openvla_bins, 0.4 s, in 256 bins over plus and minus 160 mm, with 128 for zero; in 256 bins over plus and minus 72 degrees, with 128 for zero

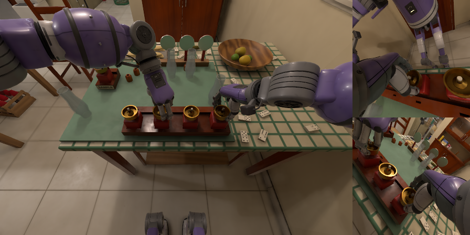R 164 -22 456, -1 57 82, -38 -76 53, 45, tips 14 15 124, 24 76 125, 6 74 125, -10 43 56. L -54 -23 457, 1 57 82, -54 -69 48, 46, tips 16 -15 124, 24 -76 125, 6 -76 125, -10 -43 56. Base. Head 0 56. Camera 483, 0 -57 -82

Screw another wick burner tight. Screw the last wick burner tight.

128 128 128 128 165 180 80 128 128 128 128 128 128 128 128 128 128 128 128 127 129 128 128 164 181 82 126 129 128 128 128 128 128 128 128 128 128 128 128 128 128 128 128
